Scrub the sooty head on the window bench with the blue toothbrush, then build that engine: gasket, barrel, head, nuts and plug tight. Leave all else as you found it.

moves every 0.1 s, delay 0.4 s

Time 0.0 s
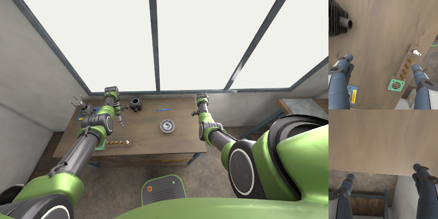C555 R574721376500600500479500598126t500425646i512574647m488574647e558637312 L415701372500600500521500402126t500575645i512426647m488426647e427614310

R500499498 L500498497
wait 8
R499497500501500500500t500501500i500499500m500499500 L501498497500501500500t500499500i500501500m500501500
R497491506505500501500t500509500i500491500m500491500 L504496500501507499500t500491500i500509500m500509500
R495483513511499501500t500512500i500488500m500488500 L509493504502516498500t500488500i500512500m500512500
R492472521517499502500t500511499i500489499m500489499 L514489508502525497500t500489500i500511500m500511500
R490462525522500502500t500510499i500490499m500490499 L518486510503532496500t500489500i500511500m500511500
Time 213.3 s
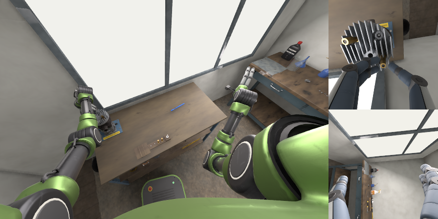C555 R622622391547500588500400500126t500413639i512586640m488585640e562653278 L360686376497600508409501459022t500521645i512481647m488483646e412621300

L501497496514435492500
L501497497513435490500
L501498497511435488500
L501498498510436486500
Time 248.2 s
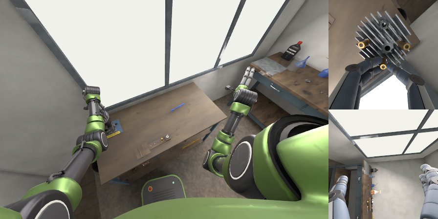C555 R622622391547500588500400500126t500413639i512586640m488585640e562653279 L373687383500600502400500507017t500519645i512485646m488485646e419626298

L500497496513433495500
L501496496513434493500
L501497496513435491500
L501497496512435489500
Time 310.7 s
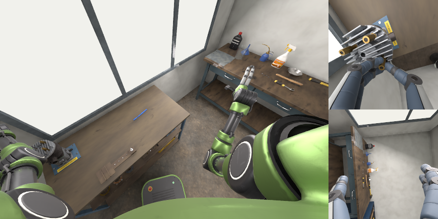C555 R622622392547500588500400500126t500413639i512586640m488585640e563653279 L293688297492599507488506401000t500511645i512493646m488495646e375616270

L500496500497568497500
L501496500499568498500
L501496500500564498500
L500495500500545500500
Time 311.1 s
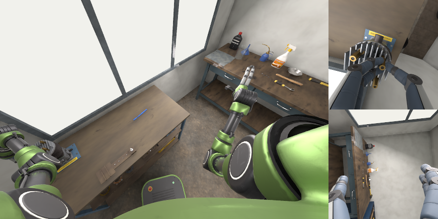C555 R622622392547500588500400500126t500413639i512586640m488585640e563653279 L293688298500600502427501432000t500511645i512493646m488496645e383627266

hold
hold
hold
hold
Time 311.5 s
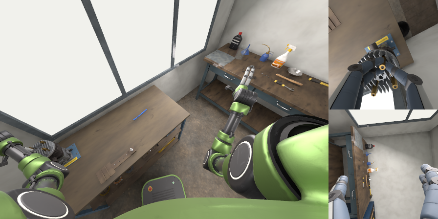C555 R622622392547500588500400500126t500413639i512586640m488585640e563653279 L293688298505600498400505504000t500511645i512493646m488496645e387632260

L501496499501496501500t500491496i500507497m500504498
L501496499501489501500t500497499i500502499m500502499
L502496498500474502500t500501500i500499500m500499500
L502496498500460503500t500503500i500498500m500499500
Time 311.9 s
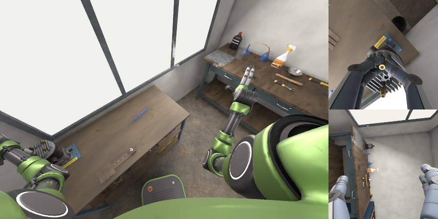C555 R622622392547500588500400500126t500413639i512586640m488585640e563653279 L292688298504600498401504516000t500511645i512492646m488495646e387632260

L503497498500447504500t500504500i500497500m500498500
L502498498502439505500t500504500i500496500m500497499
L502498498503434505500t500507500i500491500m500490499
L502499498504433505500t500507500i500493500m500489500
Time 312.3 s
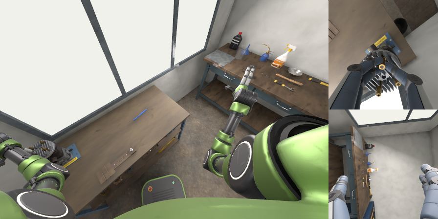C555 R622622392547500588500400500126t500413639i512586640m488585640e563653279 L292687298502600500402502482005t500514645i512490647m488492647e386632262

L502498498506433505500t500502500m500492500
L502498498507433505500m500497501
L503497498509434505500
L503497498511434504500m500501500
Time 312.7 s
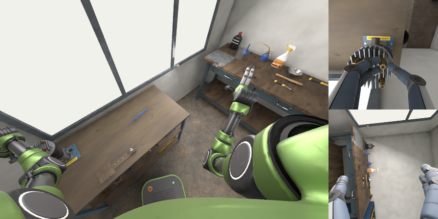C555 R622622392547500588500400500126t500413639i512586640m488585640e563653279 L293687298496600503443500418021t500521645i512483647m488483646e381625267

L504497498513434503500m500501500
L503496498514434502500
L503497498515434500500
L503497498515435498500
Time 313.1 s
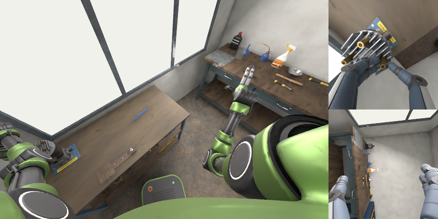C555 R622622392547500588500400500126t500413639i512586640m488585640e563653279 L293687298487599507510508401021t500519645i512482647m488481647e374614270

L502498499514435496500
L501498499513435494500
L501499500512435491500
L501499500511435489500
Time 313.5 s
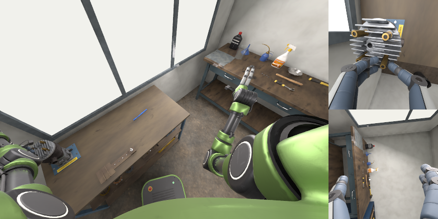C555 R622622392547500588500400500126t500413639i512586640m488585640e563653279 L294686298478597510577523441021t500519645i512482647m488482647e369610267

L501499500510435488500
L500500500508434488500
L500500500507434488500
L500501500505434489500
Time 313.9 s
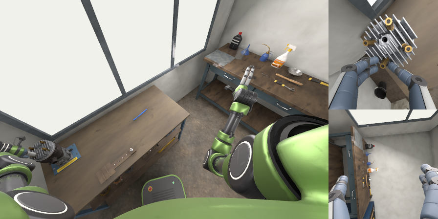C555 R622622392547500588500400500126t500413639i512586640m488585640e563653279 L293686298480598507597519517021t500519645i512482647m488482647e367610262

L501500500504434491500
L501500500503433492500
L501500500502433494500
L501500500501433495500
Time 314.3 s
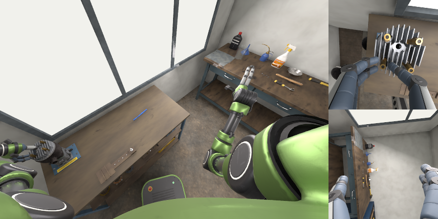C555 R622622392547500588500400500126t500413639i512586640m488585640e563653279 L293687298492600502547502588021t500519645i512482647m488482647e370617256

L501500500501434497500
L501499500501436498500
L500499500501450500500
L500499500500467500500
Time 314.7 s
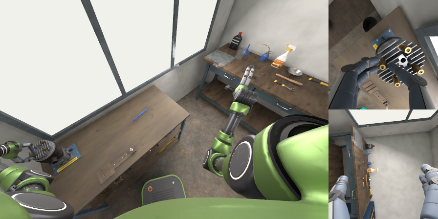C555 R622622392547500588500400500126t500413639i512586640m488585640e563653279 L293687298499600500468500595021t500519645i512482647m488482647e380629254

L501500500500483500500
hold
hold
hold
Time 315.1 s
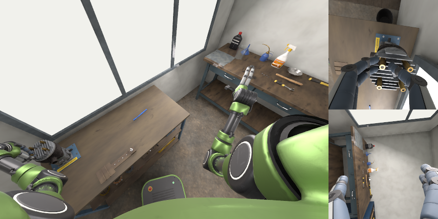C555 R622622392547500588500400500126t500413639i512586640m488585640e562653279 L292687298500600500423500563021t500519645i512482647m488482647e386634255

hold
L501498499500503500500t500496500i500505500m500505500
L501498499500506500500
L501498499500508501500t500496500i500505500m500505500
L501499499500512501500t500496500i500505500m500505500
